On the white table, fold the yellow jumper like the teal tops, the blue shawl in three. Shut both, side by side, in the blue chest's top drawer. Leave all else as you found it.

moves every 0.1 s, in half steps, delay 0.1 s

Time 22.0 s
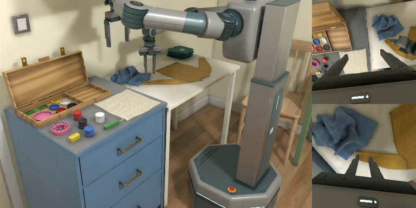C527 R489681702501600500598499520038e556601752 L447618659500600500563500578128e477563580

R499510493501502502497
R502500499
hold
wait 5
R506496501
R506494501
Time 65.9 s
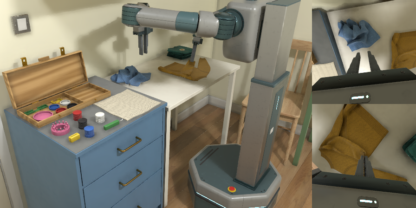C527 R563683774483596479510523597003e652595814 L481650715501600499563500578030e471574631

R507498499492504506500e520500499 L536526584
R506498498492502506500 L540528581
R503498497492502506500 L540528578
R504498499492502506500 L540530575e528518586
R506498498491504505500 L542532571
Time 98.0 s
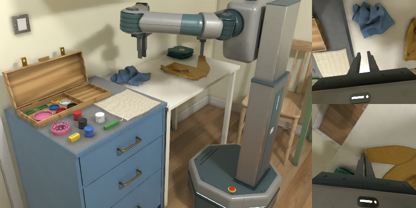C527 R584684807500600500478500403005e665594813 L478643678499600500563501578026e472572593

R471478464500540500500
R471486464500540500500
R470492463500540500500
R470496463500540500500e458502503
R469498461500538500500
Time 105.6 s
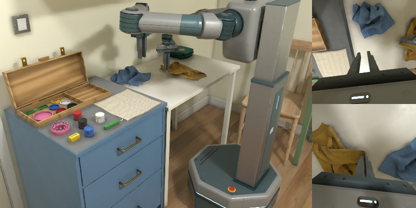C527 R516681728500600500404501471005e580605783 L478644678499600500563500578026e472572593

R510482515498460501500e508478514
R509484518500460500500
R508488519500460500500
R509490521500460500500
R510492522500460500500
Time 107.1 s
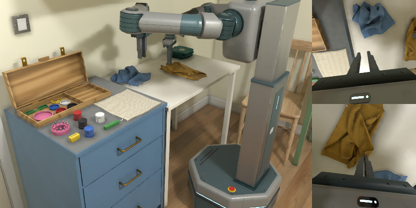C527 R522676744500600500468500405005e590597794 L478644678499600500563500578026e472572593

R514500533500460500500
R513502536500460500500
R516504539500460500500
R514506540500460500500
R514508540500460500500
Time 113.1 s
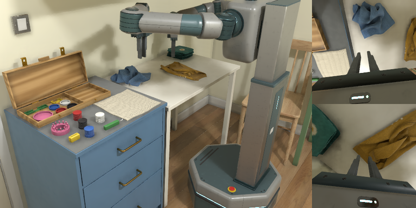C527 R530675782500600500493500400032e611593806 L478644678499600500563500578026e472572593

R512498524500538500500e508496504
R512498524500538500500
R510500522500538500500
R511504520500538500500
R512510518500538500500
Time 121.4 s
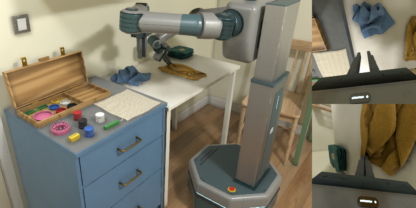C527 R524689780542574552449567446003e569604771 L478644678499600500563500578026e472572593

R504492502500502503513
R502488499e496488498
R498484491e486482488
R494482487e482480484
R492482483e483482483
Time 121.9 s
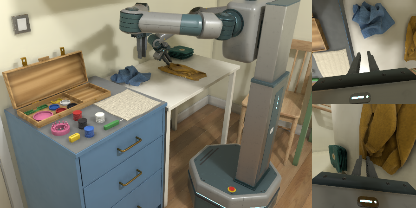C527 R523688780542575552448566447016e568601771 L478644678499600500563500578026e472572593

R489484483e485488481
R486484483
R489482483
R492482486497498503503
R494480487494496502500
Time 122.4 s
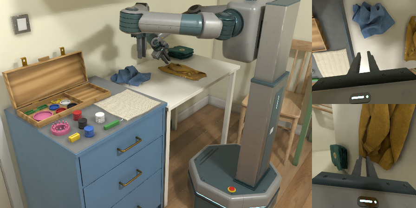C527 R520684776542575552448566446016e565598769 L478644678499600500563500578026e472572593

R497478487490494503505
R498476488487492503500
R498476488487492503500
R502476486487492503500
R504476486487492503504
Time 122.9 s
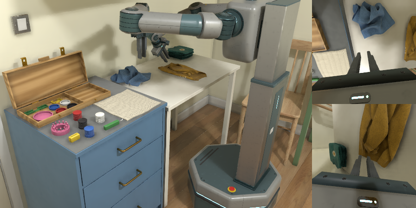C527 R519679773537580548450560438021e567593772 L478644678499600500563500578026e472572593

R506474488487492503500
R506474488488492502500
R505478491490494500500
R507482492490496500500
hold
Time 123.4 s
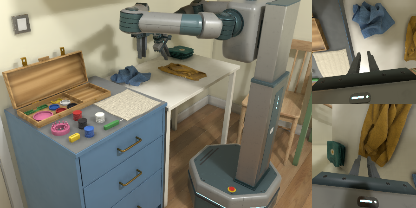C527 R520674770534584542453554430025e570590777 L478644678499600500563500578026e472572593

R504494499497498500500
hold
hold
hold
R509492492496494501500
R517486483493488501503
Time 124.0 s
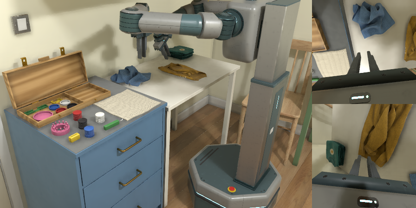C527 R520674770533585541454553429025e571589778 L478644678499600500563500578026e472572593

R531478472487478500500
R540476463482470499500
R544476459479466499500
R546478458479466499500
R547482457479466499500
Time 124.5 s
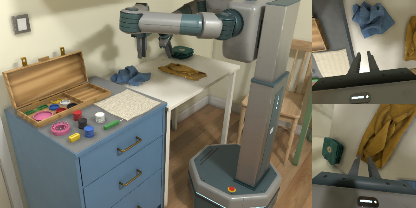C527 R527669763525590537469543415028e578585785 L478644678499600500563500578026e472572593

R547486457478466498503
R550490457478464498500
R550492457478464498500
R550492457478466498500
R550494457479466496500
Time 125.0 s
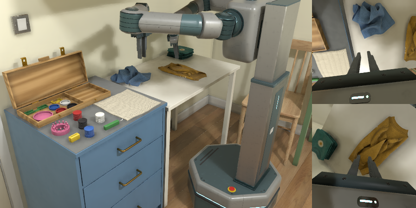C527 R537667753517595527495529404031e587584793 L478644678499600500563500578026e472572593

R552496456480466498500
R552498456479466499503
R552500456480464501500
R553504457483462501500e527504517
R553508457486462501500e521506514
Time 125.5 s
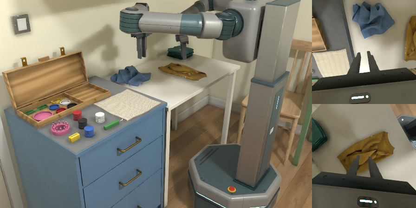C527 R548666744511598517522514404034e594585797 L478644678499600500563500578026e472572593

R553512457487462503500 Le499500506
R555518456487462503500
R556524455488462504500
R559532455488462504500
R556534455488460504503
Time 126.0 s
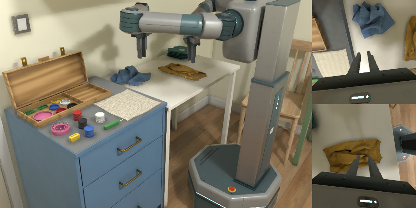C527 R560671734505599510550506414034e598589800 L478644678499600500563500578026e472572593

R556536455487460503500
R556538455487462503500
R548534461490468503500
R539526471493476503500
R523514484496486501500
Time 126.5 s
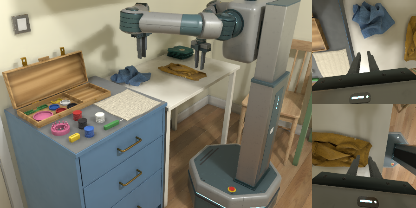C527 R571679724500600502573501431034e602598801 L478644678499600500563500578026e472572593

R512506493
hold
hold
hold
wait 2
R499510498500500500497
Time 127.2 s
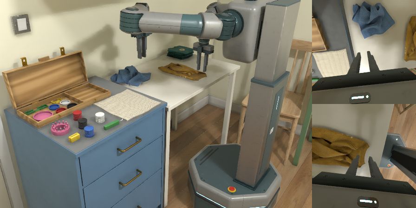C527 R573680723500600500575500434037e602599801 L478644678499600500563500578026e472572593

R497522497500500500494
R495530497
R495532497
R495532497
R496530498
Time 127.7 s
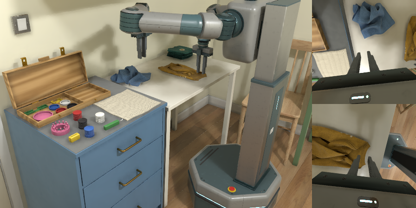C527 R572686722500600500575500434031e601604800 L478644678499600500563500578026e472572593

R499520498
R500508500498500501497
hold
hold
hold
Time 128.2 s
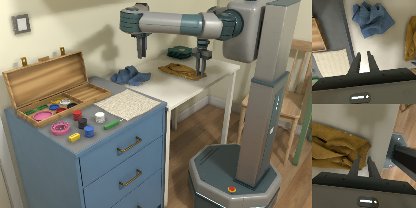C527 R571689722500600500575500434028e602606799 L478644678499600500563500578026e472572593

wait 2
R503502500
R503506500
R503510500
R502512499e497502497
R502512499
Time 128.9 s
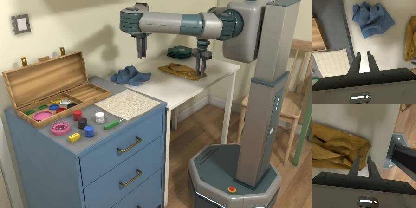C527 R571690722500600500575500434028e602607799 L478644678499600500563500578026e472572593

R502512499
R503512500
R503514500
R503512500
R503498500
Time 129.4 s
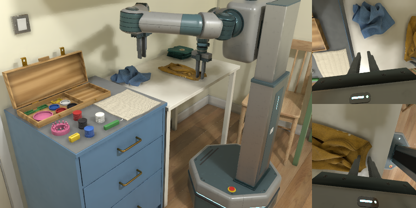C527 R571693722500600500575500434027e602608799 L478644678499600500563500578026e472572593

hold
hold
hold
hold
hold
hold
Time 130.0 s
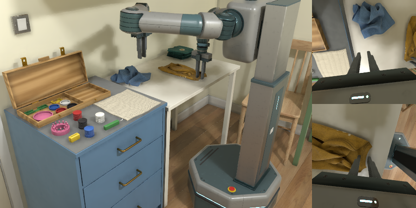C527 R571693722500600500575500434028e602608799 L478644678499600500563500578026e472572593

hold
R503502500
R503502500500498500494
R501502502
R500502503500500500490
R497502505500500500490
R497504505500500500496
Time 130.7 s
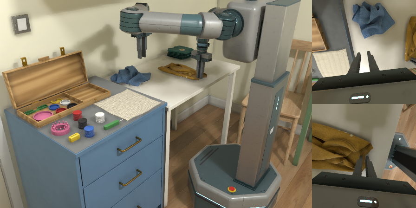C527 R571693722500600500576500435012e602608799 L478644678499600500563500578026e472572593

R495504507
R497502505500500500495
R497502505
R497504505
hold
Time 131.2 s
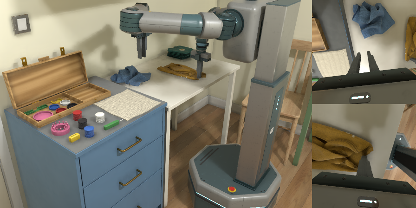C527 R570693723500600500576500435000e603607799 L478644678499600500563500578026e472572593

hold
hold
R498496501502502499513
R498488501502502499522
R498482501
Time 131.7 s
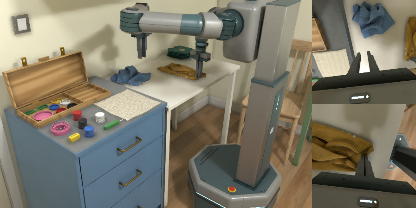C527 R569692724500600500575500434022e602607799 L478644678499600500563500578026e472572593

R500476500500500500508
R501476502
R500478503
R500484503
hold
